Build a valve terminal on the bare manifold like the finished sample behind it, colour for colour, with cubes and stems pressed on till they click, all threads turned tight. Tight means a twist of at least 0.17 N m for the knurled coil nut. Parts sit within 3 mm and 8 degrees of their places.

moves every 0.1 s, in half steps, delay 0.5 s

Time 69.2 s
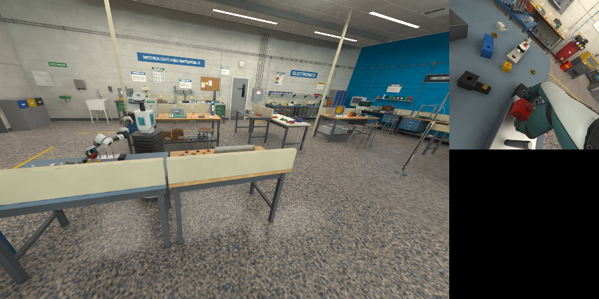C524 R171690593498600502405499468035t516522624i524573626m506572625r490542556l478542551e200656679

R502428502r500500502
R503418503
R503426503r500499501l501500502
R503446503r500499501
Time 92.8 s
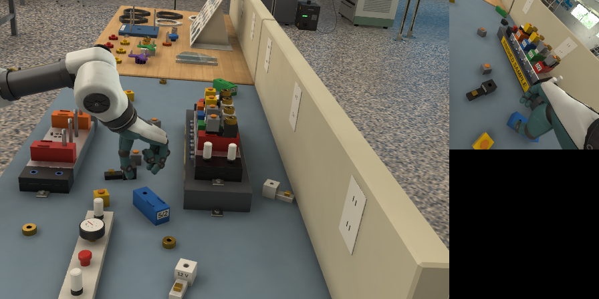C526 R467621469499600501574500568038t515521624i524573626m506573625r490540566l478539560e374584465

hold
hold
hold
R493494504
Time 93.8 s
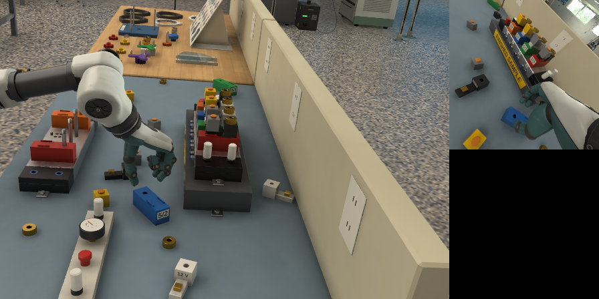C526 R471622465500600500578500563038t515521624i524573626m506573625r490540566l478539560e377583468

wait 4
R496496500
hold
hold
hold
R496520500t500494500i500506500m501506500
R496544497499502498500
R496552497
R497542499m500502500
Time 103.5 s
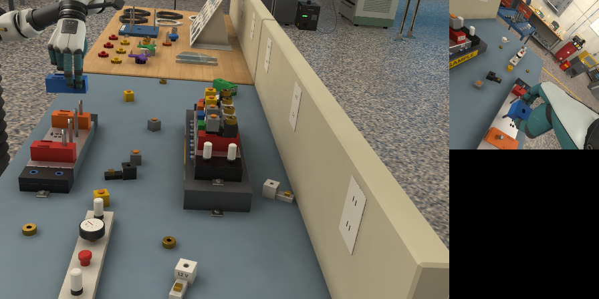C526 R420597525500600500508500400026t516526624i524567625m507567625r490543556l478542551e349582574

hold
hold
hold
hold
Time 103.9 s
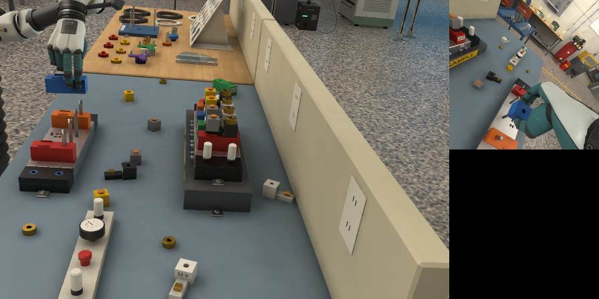C526 R420596525500600500508500400026t516526624i524567625m507567625r490543556l478542551e349582574

hold
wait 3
R496514497499500503500
R496530491500502504500
R495538489500502504500
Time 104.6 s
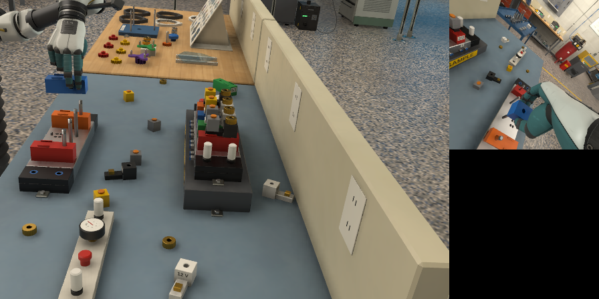C526 R420597525500600500508500400026t516526624i524567625m507567625r490543556l478542551e349582574

R497530490499502503500
R497522495499500503500
R497512499
R497512504
R497516504
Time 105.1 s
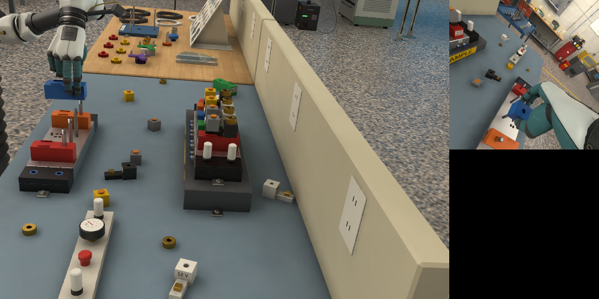C526 R420601523498600500507500400026t516526624i524567625m507567625r490543556l478542551e349583574

R499530503
R499544503
R499546503
R499538503
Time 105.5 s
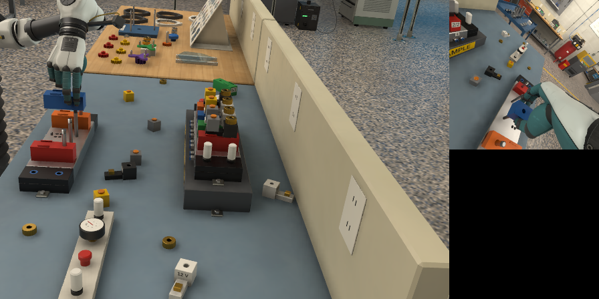C526 R420606522497600500507500400026t516526624i524567625m507567625r490543556l478542551e348584573

R499528503
R497522504
R499514503
R499508503
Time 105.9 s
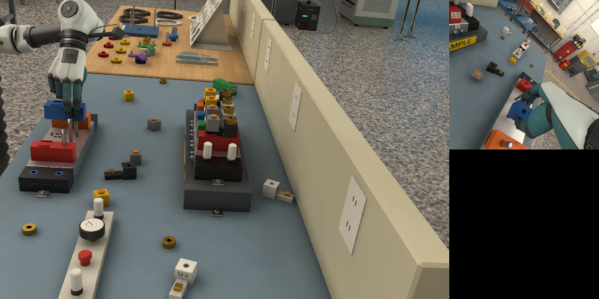C526 R420613522497600500507500400026t516526624i524567625m507567625r490543556l478542551e347587573

R499506503500494500500
R497506504500488500500
R499504503500496500500
R499502503500506500500
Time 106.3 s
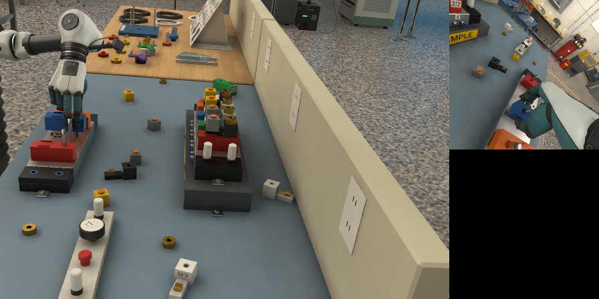C526 R420620522497600500507500400026t516526624i524567625m507567625r490543556l478542551e345590573

R499500503500512500500
R499498503500512500500
R499496503500514500500
R497496504499512498500
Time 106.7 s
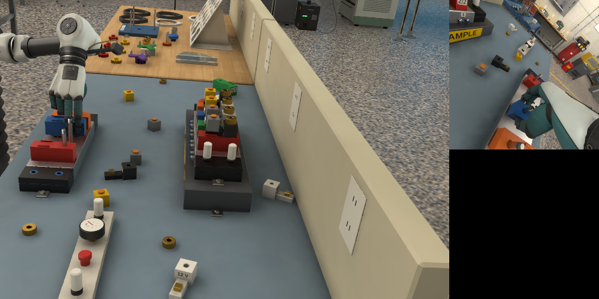C526 R420622522497600500511500401026t516526624i524567625m507567625r490543556l478542551e344592573

R497496504500500500500
R497498504500488500500
R497498504500482500500
R497498504500484500500
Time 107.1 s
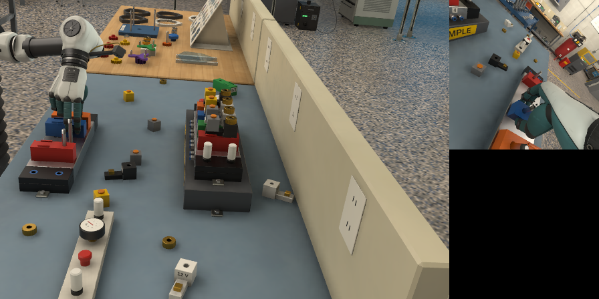C526 R420624522497600500504500400026t515526624i524567625m507567625r490543556l478542551e345590573

R499500503500494500500
R499502503500506500500
R499500503500508500500
hold
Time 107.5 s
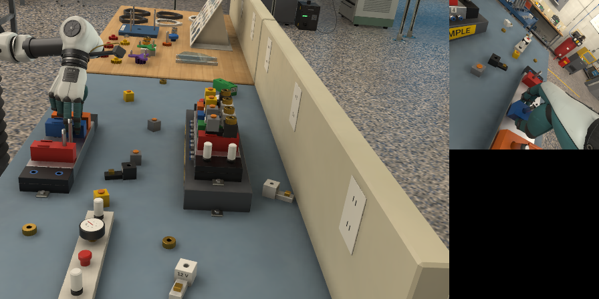C526 R420624522497600500506500400026t515526624i524567625m507567625r490543556l478542551e345591573

hold
R499498503t502522493i498487496m499489496
Rt501508498i499496499m500496499
Rt500499500i500501500m500501500
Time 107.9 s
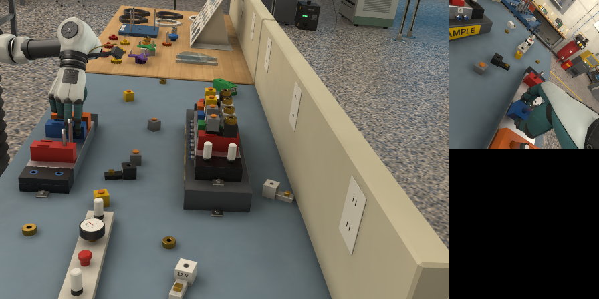C526 R420625522497600500508500400026t516526624i524567625m507567625r490543556l478542551e344592573

Rt500497500i500503500m500503500
Rt500496500i500505500m500505500
hold
Ri500502500m500501500r500500501l500500501
hold
R498492501t500499500
R498474501m500501500
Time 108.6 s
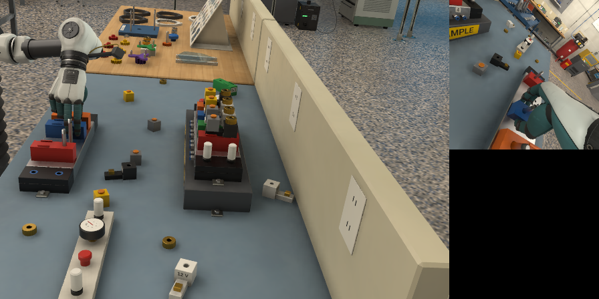C526 R420625522497600500507500400030t516523624i524569625m507569625r490543556l478542551e344592573

R498450501
R499430503
R499428503r500499500l500499500
R497458504r500500503l501498503
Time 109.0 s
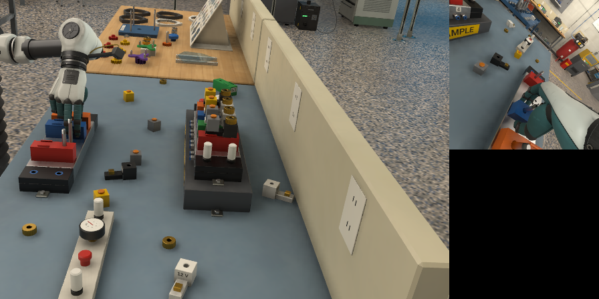C526 R420625522497600500507500400036t516521624i524572625m507571625r490543557l478542552e344592573

R499490503r500498506l500500503
Rt500501500r500499504l501499505
Rl500500503
Rr500500502
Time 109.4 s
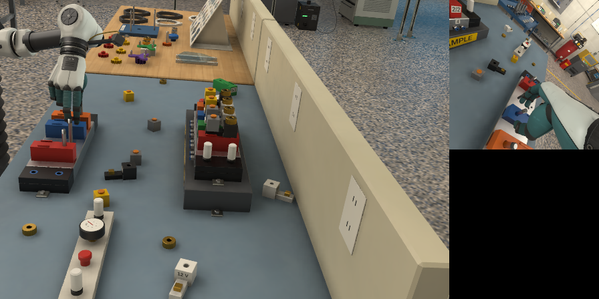C526 R420615522497600500507500400037t516520624i524572625m507572625r490543557l478542552e346589573

Rl500500502
Rr500500502
Rr500500502 B500500502
Rl501499501 B501499508
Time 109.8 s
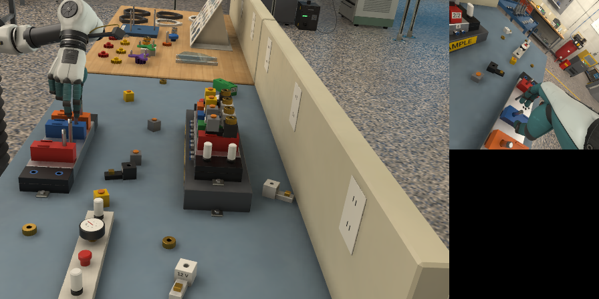C526 R420613522497600500507500400037t516520624i524572625m507572625r490541562l478540556e347587573

B502498516
Rr500499501 B503496524
B504495532
B505494541
B506494547
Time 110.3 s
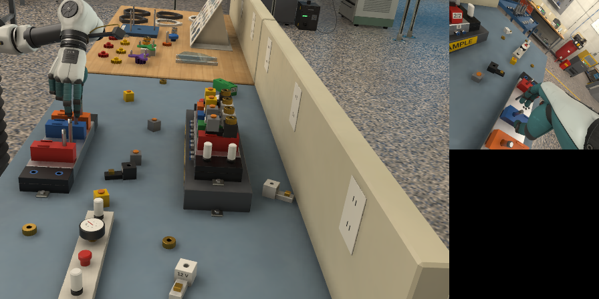C526 R420613523497600500507500400036t516521624i524572625m507572625r490541565l478540559e347587573

R497496504 B507493554
B508492561
B509491566
B510491570
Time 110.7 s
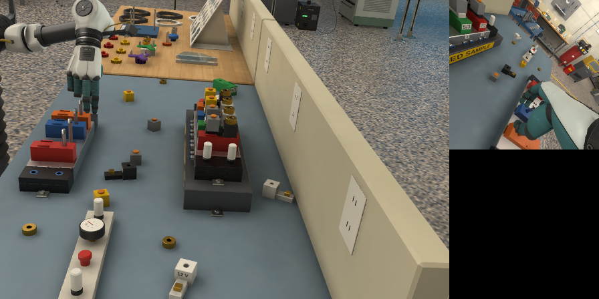C526 R429613532497600500516500401036t516521624i524572625m507572625r490540566l479539560e351587576

B510490575
B510490578
B511489580
B511489582
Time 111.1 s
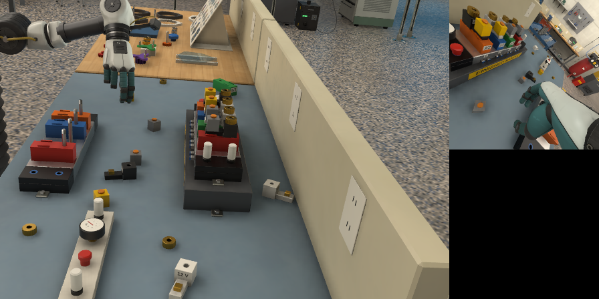C526 R446613556497600499532500405036t516521624i524572625m507572625r490540566l479539560e361587585

B511489583
B511489582
B511489581
B511490579
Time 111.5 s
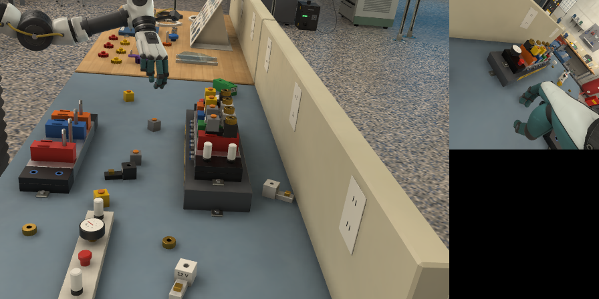C526 R461613590497600499553500415036t516521624i524572625m507572625r490540566l479539560e371587599

B510490575
B510490573
B509491568
B508492563
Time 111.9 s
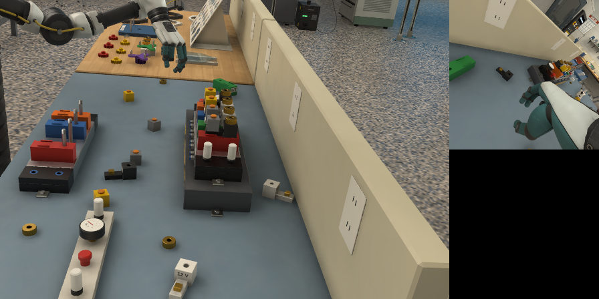C526 R468613631498600498573500431036t516521624i524572625m507572625r490540566l479539560e379587617

B507493557
B507493551
B506494543
B504495536
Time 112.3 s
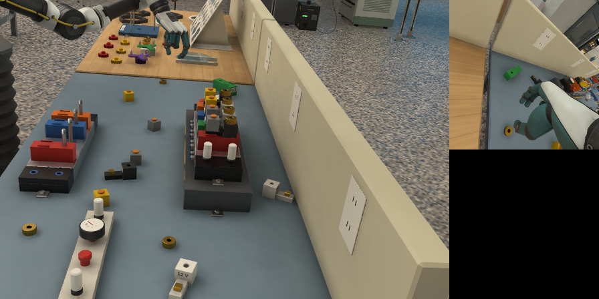C526 R466613668498600497586500449036t516521624i524572625m507572625r490540566l479539560e382587635

B503496528
B502497519
B502499511
hold
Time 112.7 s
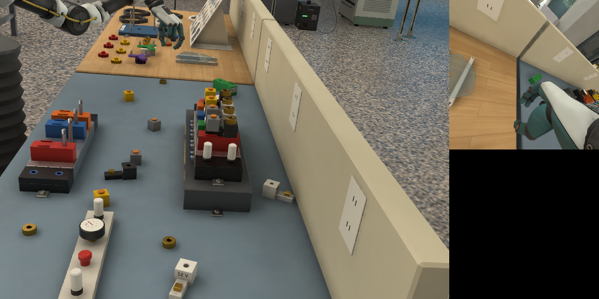C526 R458613695499600497593500464036t516521624i524572625m507572625r490540566l479539560e381588649

hold
hold
hold
R518500482500488500500t499493500i500507500m500507500
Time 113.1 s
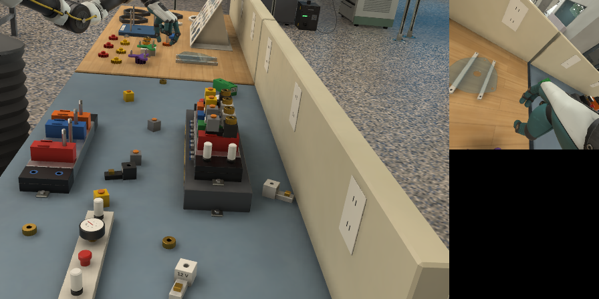C526 R454613707499600497596500472036t516521624i524572625m507572625r490540566l479539560e380588656

R539504465500476500500
R561510448502464499500
R575510439502456499500
R583510433502452499500
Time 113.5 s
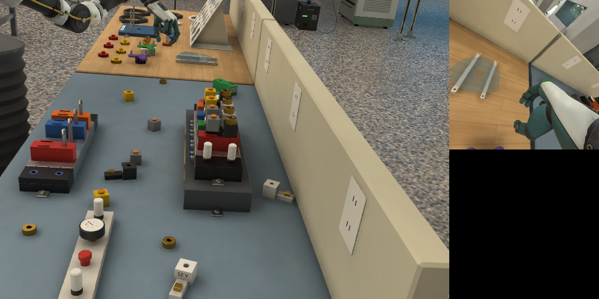C526 R453613707499600497596500472036t516521624i524572625m507572625r490540566l479539560e380588657

R583510433502452499500
R581510434502450499500
R580510432502450499500
R580510432502452499500
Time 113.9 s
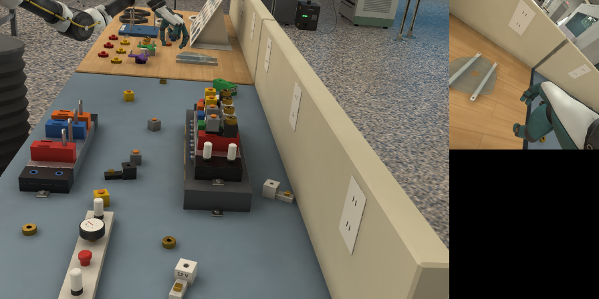C526 R461614701499600497599500487049t515515624i524579625m507579625r490540566l479539560e384593651

R581510434503452501500
R579510434503452501500
R575508439502456499500
R559506451502466499500
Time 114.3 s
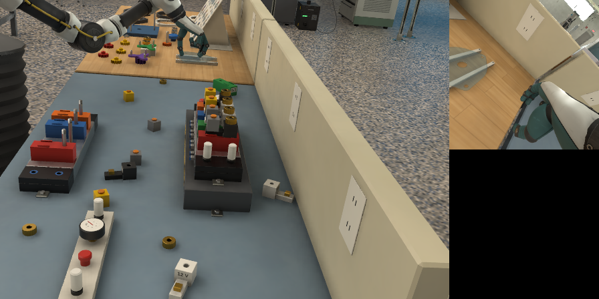C526 R481618686500600498597500526050t515514624i524579625m507579625r490540566l479539560e397598636

R539502465502476499500
R516500483502486499500
R502496495
hold
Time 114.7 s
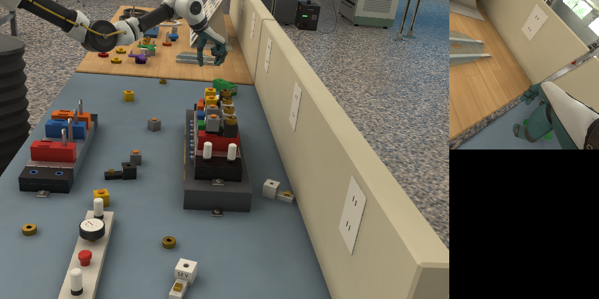C526 R498621672500600499582501557050t515514624i524579625m507579625r490540566l479539560e410593622

hold
hold
hold
hold
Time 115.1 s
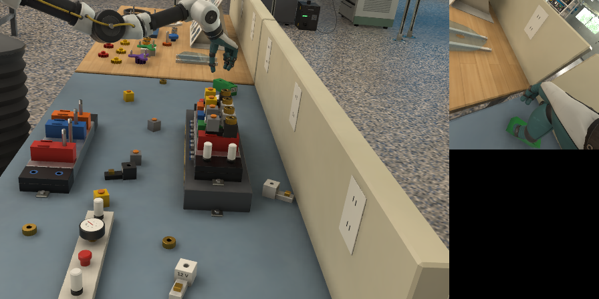C526 R506622666500600500572500569050t515514624i524579625m507579625r490540566l479539560e416585619

hold
hold
R496496500
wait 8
R501474484
R506452471
R507442465
R504454471
R502470481
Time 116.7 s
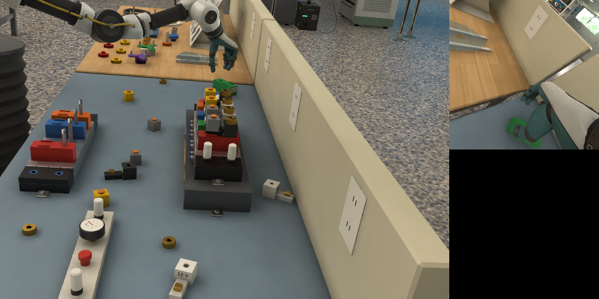C526 R506622667500600500572500569050t515514624i524579625m507579625r490540566l479539560e416585619

hold
hold
hold
hold
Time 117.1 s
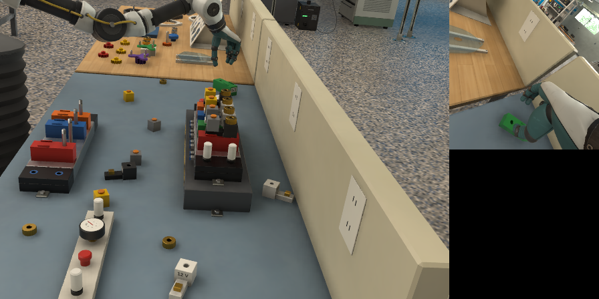C526 R508614661500600500572500569050t515514624i524579625m507579625r490540566l479539560e418583616

hold
hold
hold
hold
R496516495498502501500
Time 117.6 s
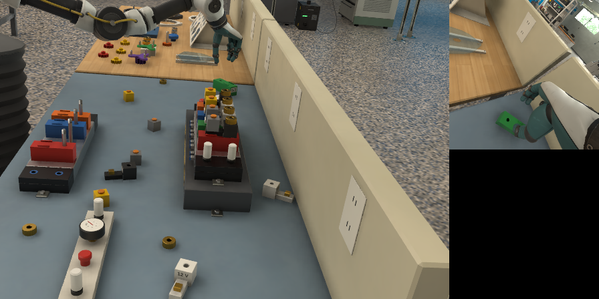C526 R508612660500600500572500569050t515514624i524579625m507579625r490540566l479539560e419582615

R495536494
R493552495500504500500
R493556495
R494556496500504500500
R496552495
R496542497
R496534497
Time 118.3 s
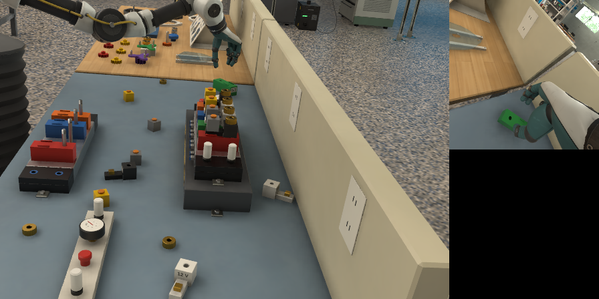C526 R508617659500600500573501568050t515514624i524579625m507579625r490540566l479539560e419583614

R495516498
hold
hold
hold
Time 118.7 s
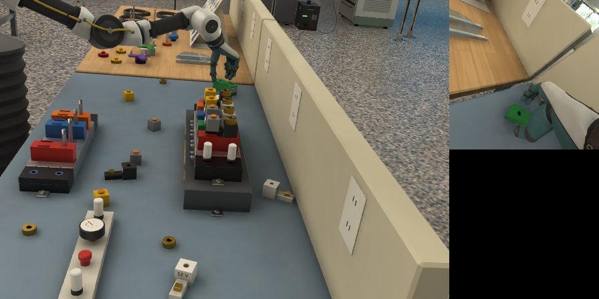C526 R508630658499600500575501567050t515514624i524579625m507579625r490540566l479539560e417588613

R497496499
hold
hold
Rt500506500i500495500m500496500
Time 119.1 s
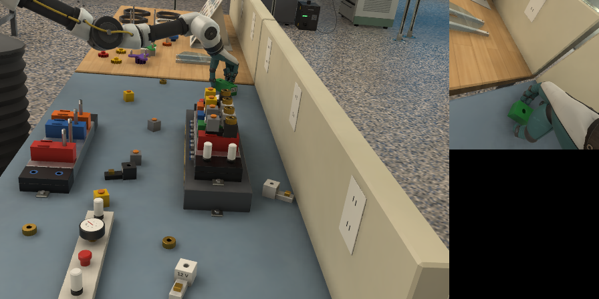C526 R508633658499600500575501567050t515514624i524579625m507579625r490540566l479539560e416589613

hold
Ri500495500m500496500
Rt500504500i500495500m500496500
Ri500495500m500496500
Rt500503500i500495500m500496500
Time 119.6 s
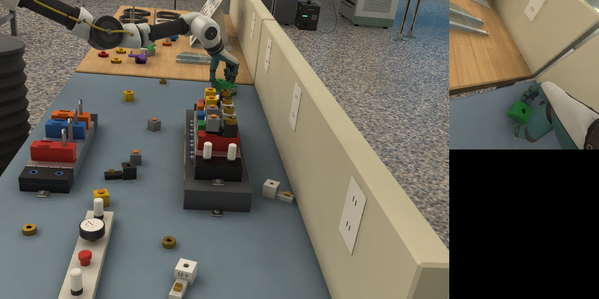C526 R508633658499600500575501567050t515514624i524579625m507579625r490540566l479539560e416588614

Rt500503500i500495500m500496500
Rt500503500i500495500m500496500
Rt500503500i500499500m500496500
Rt500499500m500496500
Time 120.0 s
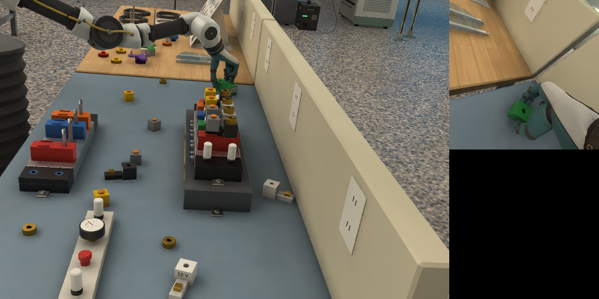C526 R508633658499600500575501567037t515521624i524572625m507573625r490540566l479539560e416588614

Rt500501500i500498499m499500500
Rt501512497i499492498m499496498r500500499l500500499
Rt502525493i498488496m499491496r500500497l500500497
Rt503531489i498484495m500487494l501500497
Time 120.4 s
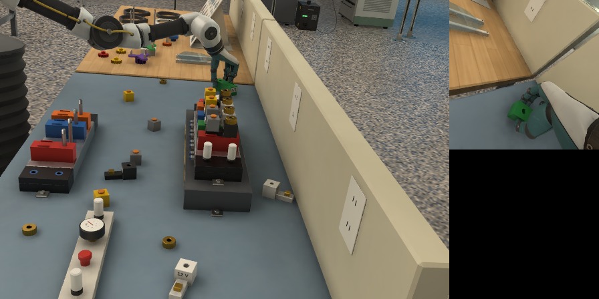C526 R508633658499600500575501567030t515523624i524567626m507568625r490540566l479539560e416588614

Rt503530490m500487495r500500497
Rr500500497l501501498
Rl500500498
Rr500500497l500500498
Rt504529490l500500498
R495490498r500501497l500501498
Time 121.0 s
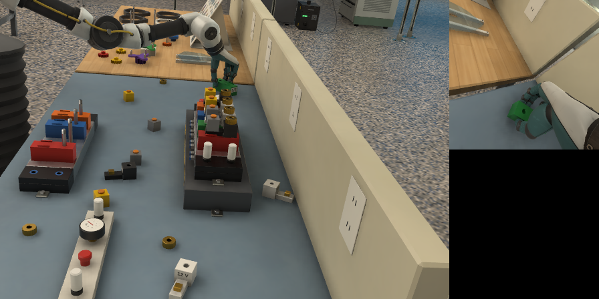C526 R508633658499600500575501567026t514525624i524566625m506567624r490540563l479539557e416588614

R495468498499502498500
R495444494499510498500
R494432483500530500500r500501499l500501498
R491432473500550500500
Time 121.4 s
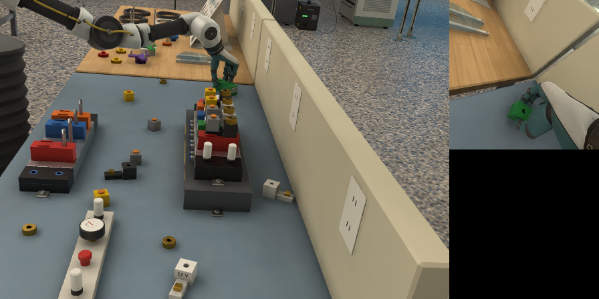C526 R508633658499600500575501567026t514525624i524566625m507567624r490540560l479540554e416588614

R489438468500562500500
R490446465500566500500r499501499
R490452465500566500500
R490454465499568498500
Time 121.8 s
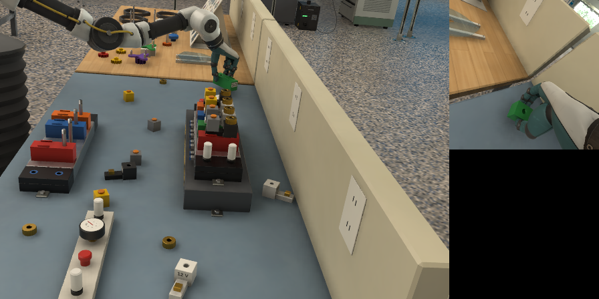C526 R508627658500600499578500562026t514525624i524566625m507567625r490541558l479541553e416589612

R490454465497568499500
R490452465498568501500
R490452465498568501500
R489452463498566501500
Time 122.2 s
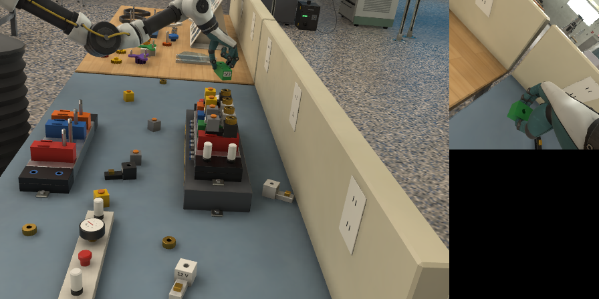C526 R507616652500600500596500529026t514525624i524566625m507567625r490542557l478541551e415593611

R490454465500564500500
R490456467500562500500
R492466475498548501500
R491474482498534501500
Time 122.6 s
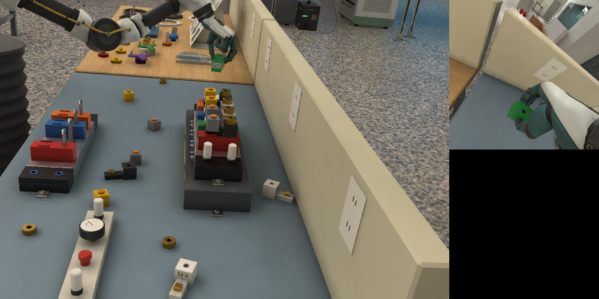C526 R505607644500600500597500475026t514525624i524566625m507567625r490542556l478541551e414591615

R493484490498518501500
hold
hold
hold
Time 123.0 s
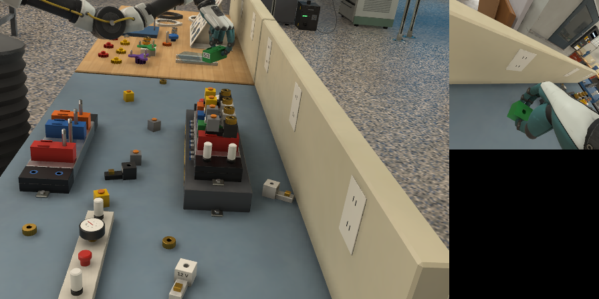C526 R504598637500600500577500436026t514525624i524566625m507567625r490542556l478541551e416583621

B499501497
B495504488
B489508476
B483513463
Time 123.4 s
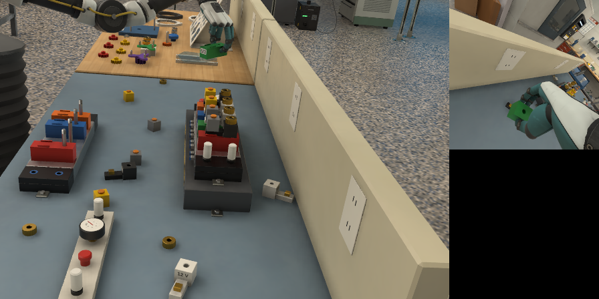C526 R503596635499600500569500427026t514525624i524566625m507567625r490542556l478541551e417578624

B479517452
B474521441
B471524433
B469527428
Rt505529490i497484495r500501499 B469527426
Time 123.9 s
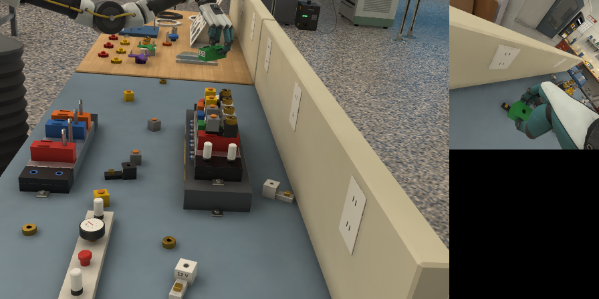C526 R502597628499600499566500425026t514525624i524566625m507567625r490542556l478541551e415578619

B468528424
B468527425
B470526429
B472523435
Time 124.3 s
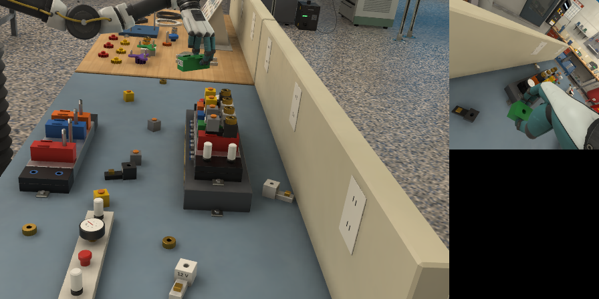C526 R488597590499600500552500415026t514525624i524566625m507567625r490542556l478541551e401578597

B475520442
B480516454
B485513465
B490508477
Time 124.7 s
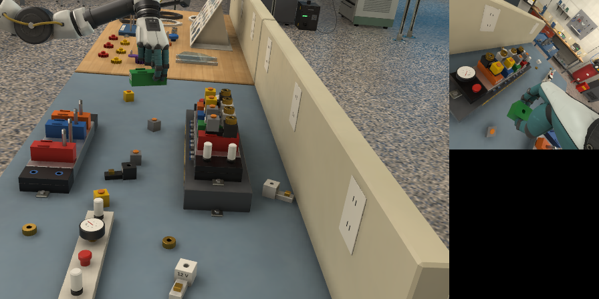C526 R460596547499600500532500405026t516525624i524566625m506566624r490543556l478541551e377578573

B496503490
hold
hold
hold
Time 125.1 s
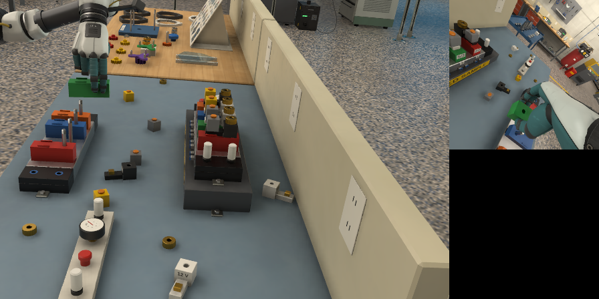C526 R432596518499600500515500401026t516525624i524566625m506566624r490543556l478541551e356578558

hold
Rt503530490
hold
hold
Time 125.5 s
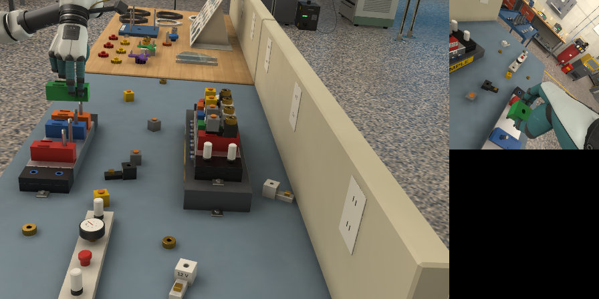C526 R425596512499600500511500401026t516525624i524566625m506566624r490543556l478541551e350578555

hold
hold
hold
hold
